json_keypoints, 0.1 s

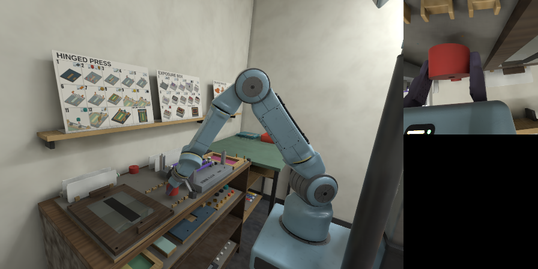R 541 208 856, 49 9 -87, -17 98 0, 51. Base. Camera 63 704 1254, 54 -81 -21, -82 -57 6
{"arm": {"points": [482.4, 197.5, 960.1, 547.3, 173.4, 856.0, 535.0, 242.8, 856.1]}, "base": [0.0, 0.0, 0.000]}

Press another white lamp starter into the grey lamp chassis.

{"arm": {"points": [482.2, 197.9, 954.6, 546.4, 178.1, 850.6, 535.9, 238.1, 850.5]}}
